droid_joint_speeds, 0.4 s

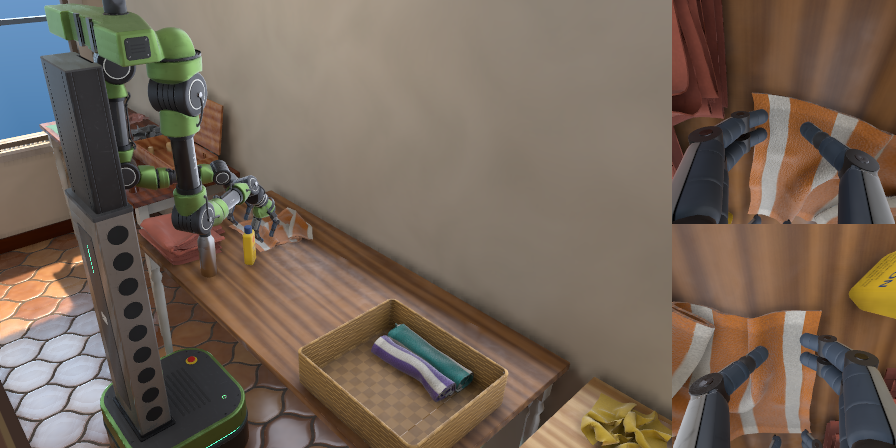R joints -31 -6 93 -24 -54 -141, 443 -46 846, 0 0 -100, -100 0 0, 34, tips 0 -26 146, 12 26 147, -12 25 147. L joints -15 -11 97 -13 -48 -159, 446 142 838, 0 0 -100, 100 0 0, 35, tips 0 27 146, 12 -26 146, -12 -26 147. Torso joints 757. Base. Camera -562 -1626 1920, 57 66 -48, 76 -65 1

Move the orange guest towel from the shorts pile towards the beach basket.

[-0.03, -0.04, 0.00, -0.03, 0.02, 0.05, 0.73, 0.000, 0.000, 0.000, 0.000, 0.000, 0.000, 0.000, 0.000, 0.000, -0.01, 0.01, -0.03, -0.01, 0.02, 0.01, 0.72, 0.000, 0.000, 0.000, 0.000, 0.000, 0.000, 0.000, 0.000, 0.000, 0.000, 0.000, 0.000, 0.000]
